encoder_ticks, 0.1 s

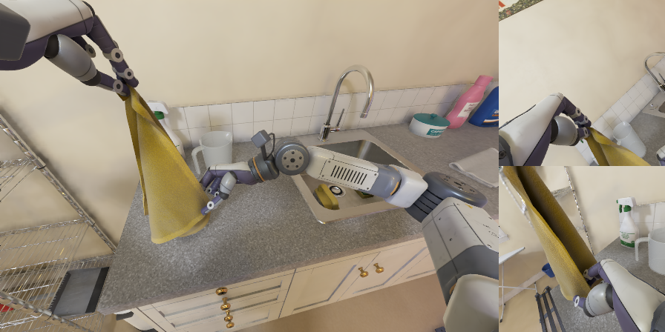R joints 70 45 -68 118 100 -42 46, 421 30 174, -49 66 -57, 80 60 0, 6, tips 15 35 124, 24 56 126, 6 57 125, -10 41 66, -22 39 60. L joints 123 53 -70 133 66 -77 69, 449 102 432, 61 -21 -77, -72 25 -64, 0, tips 15 -38 126, 25 -50 126, 8 -51 127, -10 -43 56, -22 -42 51. Torso joints 695. Base. Head -11 39. Camera 134 -17 507, 76 -16 -63, -20 -98 0
2843,2563,1271,3396,3186,1566,2573,6,15,35,124,24,56,126,6,57,125,-10,41,66,-22,39,60,3442,2652,1251,3560,2797,1174,2831,0,15,-38,126,25,-50,126,8,-51,127,-10,-43,56,-22,-42,51,695,0,0,2048,1917,2491

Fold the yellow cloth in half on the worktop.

2843,2563,1271,3396,3186,1566,2573,0,15,39,124,24,50,126,6,52,125,-10,41,66,-21,39,60,3442,2652,1251,3560,2796,1173,2831,0,17,-58,119,22,-42,123,5,-40,122,-10,-43,56,-21,-41,51,695,0,0,2048,1918,2491
